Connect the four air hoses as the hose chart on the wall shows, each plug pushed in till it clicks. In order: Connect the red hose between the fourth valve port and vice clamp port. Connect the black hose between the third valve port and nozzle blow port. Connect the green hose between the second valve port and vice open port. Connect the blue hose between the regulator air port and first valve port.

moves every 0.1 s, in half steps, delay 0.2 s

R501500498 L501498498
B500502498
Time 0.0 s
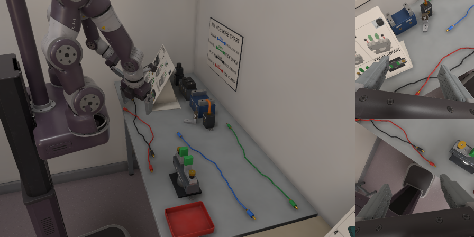C531 R465640499498594535586520453094e433529458 L441654617572569505473534410094e395550589

B500508494
R498498499 B499517489
B499526483
B499534477
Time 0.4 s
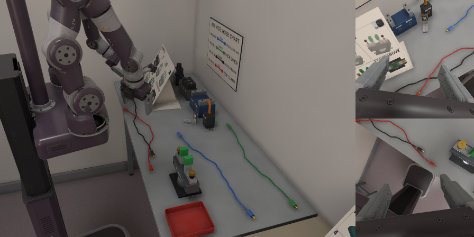C531 R463640501498594535585520451094e431529460 L442654618572569504471535411094e395550592

B499542472
B499549467
B499555462
B499560459
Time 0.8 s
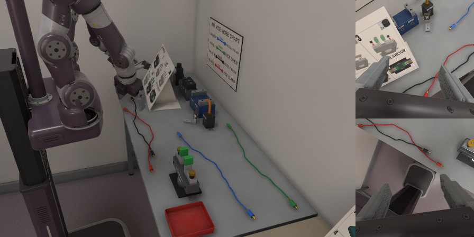C531 R455640510501594535581520445094e420529472 L443654629572569498465535413094e394550606

B499564456
B500568454
B500570453
B499571452
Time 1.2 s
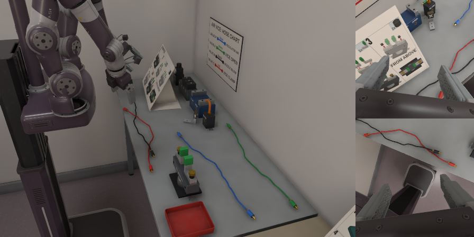C531 R445640526505594534574520435094e406529492 L448654645571569489454535418094e397550629

B499570452
B499569453
B500567455
B500564457
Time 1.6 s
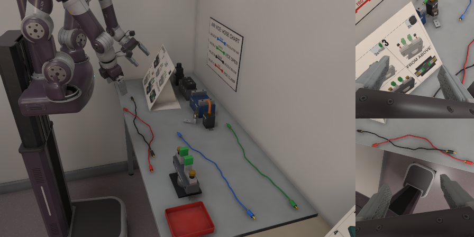C531 R435640547510594533563520425094e392529517 L456654665569569478442534426094e402550653

B499559460
B499553463
B499546468
B499540473
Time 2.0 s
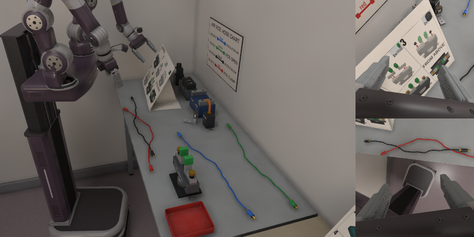C531 R430640564514594531554519418094e384529539 L464654679566569470434534433094e409550673

B499532478
B499524484
B499515490
hold
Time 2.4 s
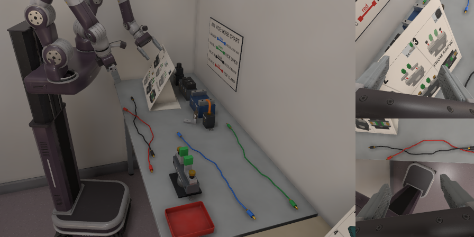C531 R428640572516594531549519415094e380529552 L469654684564569467430534437094e415549684

hold
hold
R508510490500510500497 L504498499514504503497 B500500500
R517522489498520499491 L508500507530508506492
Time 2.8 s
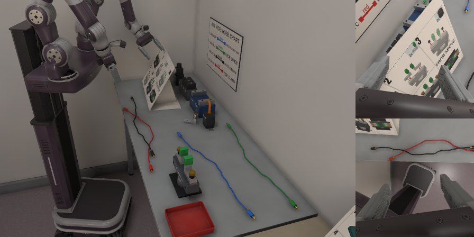C531 R428640572516594531548520415094e380529554 L469654684564570467430535438094e415549685

R526534482496530501500 L516498510547512513500
R531542473495538502492 L519496507556516516494
R536550464495544502500 L521494506563520519500
R540556461493546502492 L523492506568520518493
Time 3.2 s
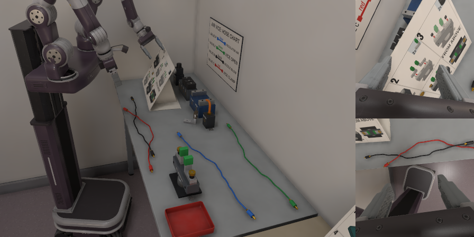C531 R433646569520595525530518406077e388531554 L472654687556581483422545456080e416545676

R542560460489548500500 L524488509569520521500
R542562460485550499491 L526486510568520523492
R545564457482554496500 L528486512565516526500
R549566452480554491489 L529484513563512527492
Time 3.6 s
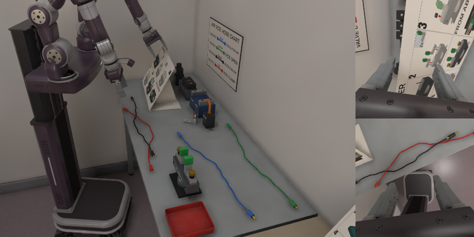C531 R443661560525596508492510401060e400540554 L478652689542588522410544496065e416545662

R554570449477556487500 L532484512558506534500
R555572448474558484491e544586520 L533482510554498539492
R557572448473558482500e559588526 L531484509543490545500
R557570448471556479495 L528484506531484549496
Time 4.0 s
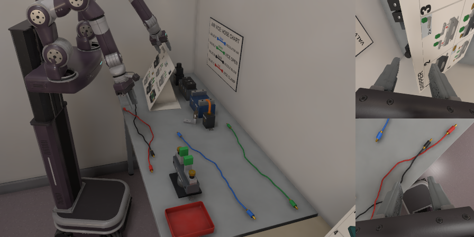C531 R453675551529594484459497409040e410556557 L484649691525582552403522512049e426548654

R552566451471554479500 L522486504519478554500
R545564452470552476500 L519490500509474552500
R542560455470550470500 L515492499497470550500
R538558459469546468500 L514494497489470547500
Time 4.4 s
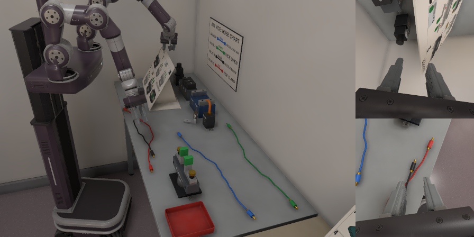C531 R464689540529584454426488433035e423576563 L489646692488575565401485499045e443559651

R531554467474540467500 L511502498486476540500
R524552475479532471500 L507510498487480531500
R516542480485522477500 L503512499490486522500
R507532486491514484500 L501512498493490512500
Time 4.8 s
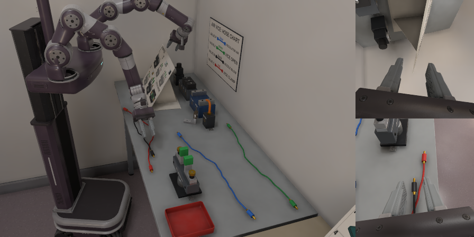C531 R472702532526565429408496462035e431598567 L493646691453572552413454484045e456576654

R503516492 L498506499496494505500
L496502501499498502500
R498498499
hold
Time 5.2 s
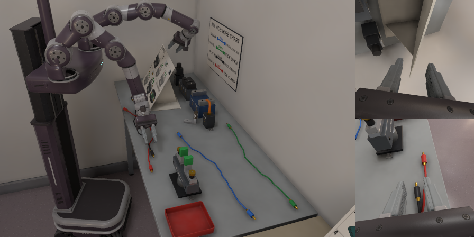C531 R473706531526562426406500466035e433606568 L493647691448571548415450482045e458583656

hold
hold
L496496499
hold
hold
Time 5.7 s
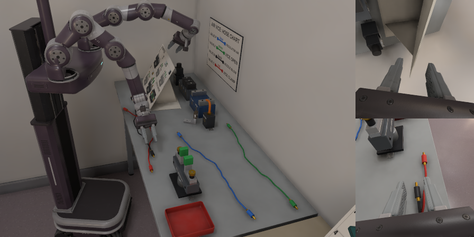C531 R473706531527562426406500466035e433606568 L493647691448571549415450482045e458583656

hold
R504512495499500497496 L486512497
R507528492499500497492 L476530496
R509542488 L468546495
R509548486 L464552493498500499500
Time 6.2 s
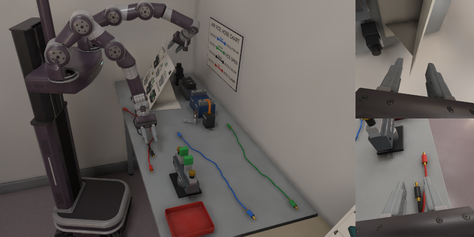C531 R474708530527561426406500466027e433609568 L491651691449571549415450482045e458582655

R507544488 L466548494
R503534492 L472538494
R499522497 L481524495
R499512497 L486512497
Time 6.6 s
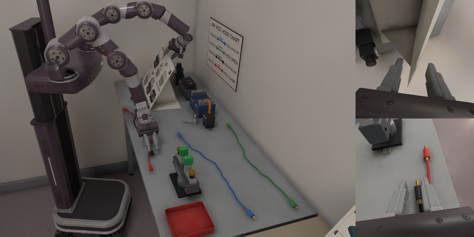C531 R475718528527561426406500466027e435618566 L485661690449571548415450483045e457582655

L492504497
hold
hold
L501498498
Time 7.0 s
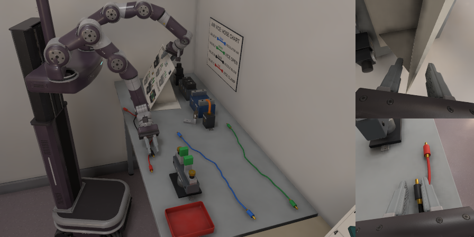C531 R475718528527561425406500466027e435619566 L483663690449571548415450483045e457582655

hold
R497506497503500499473 L499496497500500500460
L499496497500500500460
R500506500503498499500 L499498497500500500467
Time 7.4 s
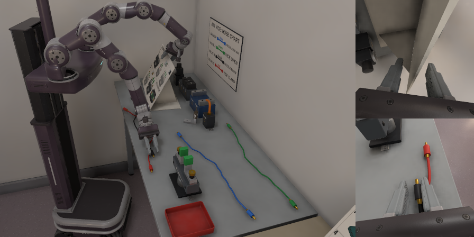C531 R475718528527561425406500466027e435619566 L483663690449571548415450483045e457582655

hold
hold
hold
R501500498 L498498499
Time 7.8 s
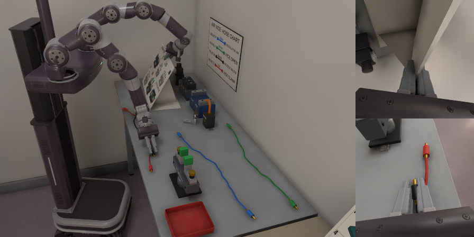C531 R475718528527560425406499466014e435619566 L483663690448571548415450483007e457582655

R501492498 L496498501
R498478499 L491496501
R496462499 L489496502501498498500
R488454498500504500500 L483496505
